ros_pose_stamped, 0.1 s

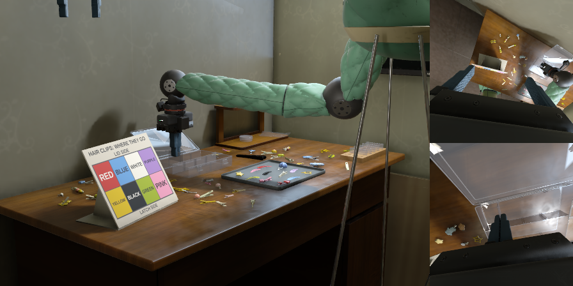R 797 -355 55, 0 0 -100, -25 -97 0, 1. L 849 -6 470, 0 0 -100, 0 -100 0, 110. Base. Camera -112 1153 450, 45 -87 -20, -89 -46 0
right_pose: {position: {x: 0.7965, y: -0.3549, z: 0.0547}, orientation: {x: 0.992, y: -0.125, z: 0.000, w: 0.000}}
right_gripper: {position: 0.0005}
left_pose: {position: {x: 0.8493, y: -0.0062, z: 0.4703}, orientation: {x: -1.000, y: 0.000, z: 0.001, w: 0.001}}
left_gripper: {position: 0.1100}
base: {forward: 0.0000, left: 0.0000, turn_left: 0.000}

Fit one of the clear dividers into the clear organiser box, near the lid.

right_pose: {position: {x: 0.7962, y: -0.3553, z: 0.0498}, orientation: {x: 0.992, y: -0.125, z: 0.000, w: 0.000}}
right_gripper: {position: 0.0000}
left_pose: {position: {x: 0.8494, y: -0.0064, z: 0.4703}, orientation: {x: -1.000, y: 0.000, z: 0.001, w: 0.001}}
base: {forward: 0.0001, left: 0.0001, turn_left: 0.000}
